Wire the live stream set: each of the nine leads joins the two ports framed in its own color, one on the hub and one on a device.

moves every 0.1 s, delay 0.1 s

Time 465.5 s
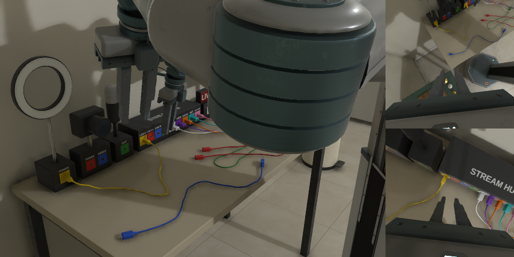C524 R482646571481598507536500593028e559560612 L475568416485594531590500545028e518518318

R575506499502459512500
R568508499500466510500
R558511499499474507500
R541515499499483504500
R525517499
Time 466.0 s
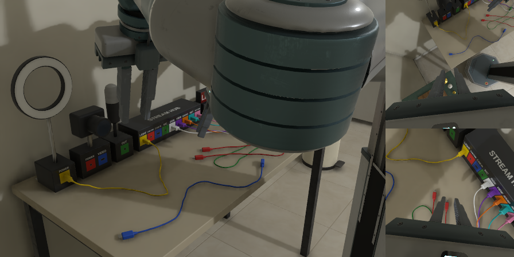C524 R511650571465594496485499599028e580539625 L475568416485594531590500545028e518518318

R513513499
R505507499500499500500
R502501500
hold
hold
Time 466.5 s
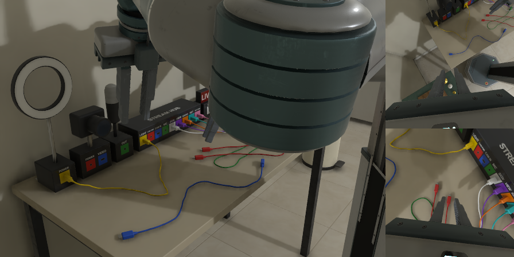C524 R515654571464593494480499598028e583539625 L475568416485594531590500545028e518518318

hold
R500506499500502499500
R499513498499504499500e496513496
R499520497499504499500
R499522499499504499500
R500520499
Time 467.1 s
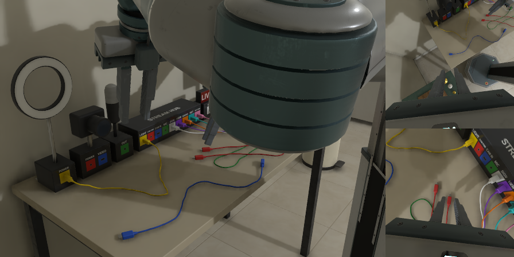C524 R514658571465594494483500599028e582542624 L475568416485594531590500545028e518518318

R501515499
R501510499
hold
R501502500
hold
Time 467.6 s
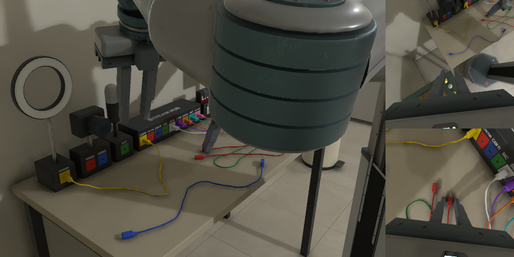C524 R514664570466594494485501599028e582547622 L475568416485594531590500545028e518518318

R501500500501500500472
hold
hold
hold
hold
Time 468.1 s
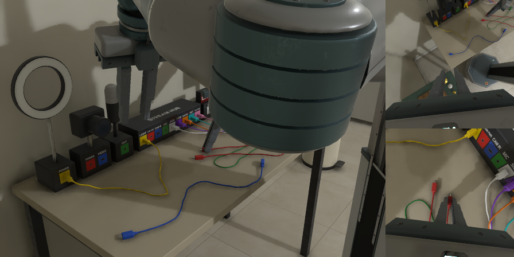C524 R514665570466594495485500599013e582547622 L475568416485594531590500545028e518518318

hold
R501490500
R500480500
R494467500500503500500
R485461500500508500500
R467463500499519500500
R452471501499529500500
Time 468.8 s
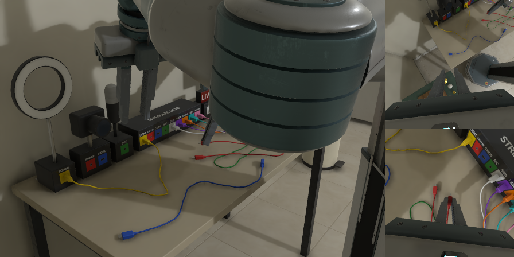C524 R512656571466594496488500599013e581542624 L475568416485594531590500545028e518518318

R440482501500537501500
R437491502500541501500
R436498503501542501500e461558465
R438503504501539501500
R445509506501531501500
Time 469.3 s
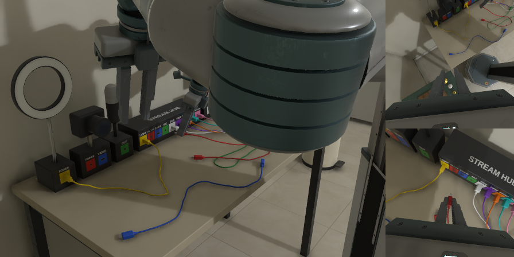C524 R489649572468594512538501593013e571558617 L475568416485594530590500545028e518518318

R456514507501522501500
R470517508500512500500
R482517508
R491511506
R497505503500500501500
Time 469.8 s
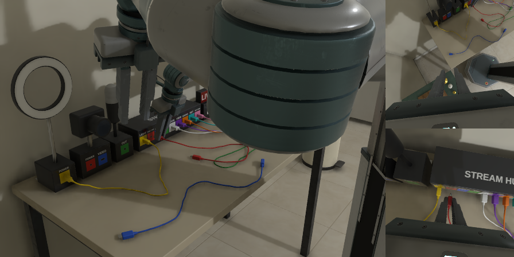C524 R471655575474594522564500577013e559571605 L475568416485594531590500545028e518517318

hold
hold
hold
R500499500
R499500502501500500500
R497500503
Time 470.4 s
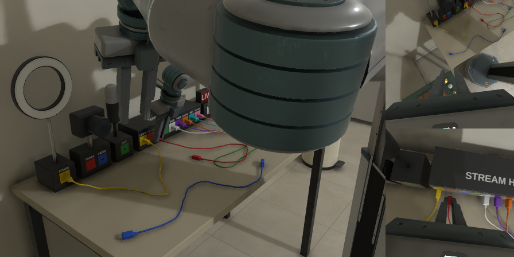C524 R470656576473594522564501577013e558572604 L475568416485594531590500545028e518518318

R497500504
R496499504
R496499504
R496499504
R495499504
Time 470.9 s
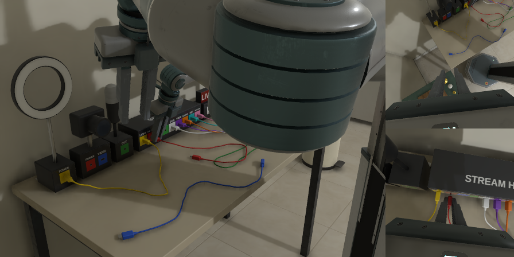C524 R468656577473594523564500577013e557572604 L475568416485594531590500545028e518518318

R495498505
R493498506
R493499507
R491499508
R490499509
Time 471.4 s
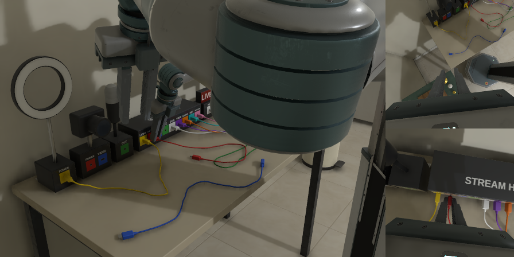C524 R467656578474594522564500577013e557572604 L475568416485594531590500545028e518518318

R489499509
R490499509
R489499510
R487499512
R485499513
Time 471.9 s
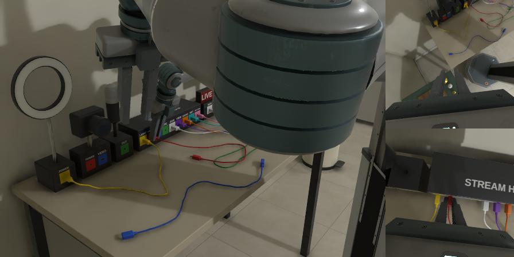C524 R467656578475594522564499577013e556572603 L476568416485594531590500545028e518518318

R499501502500500501500
R499500502501500502500
hold
R499500501501500502500
hold
